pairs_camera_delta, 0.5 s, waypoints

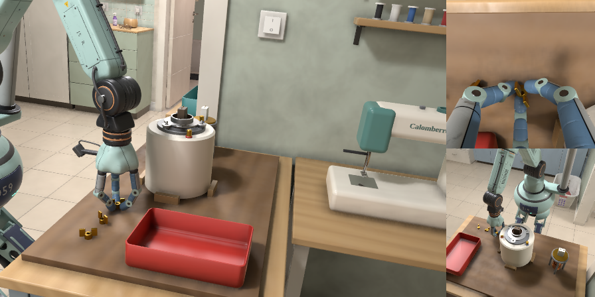R -240 124 915, -9 93 36, 65 -21 73, 12, tips 0 -13 146, 13 7 146, -12 7 146. Base. Camera 494, 10 -93 -36

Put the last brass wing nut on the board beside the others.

position x=+0 y=+1 z=+0 grip=+18 thumb thumb_x=+0 thumb_y=-10 thumb_z=+0 index index_x=+9 index_y=+5 index_z=+0 middle middle_x=-7 middle_y=+5 middle_z=+0 | base forward=+0 left=+0 turn_left=+0.0
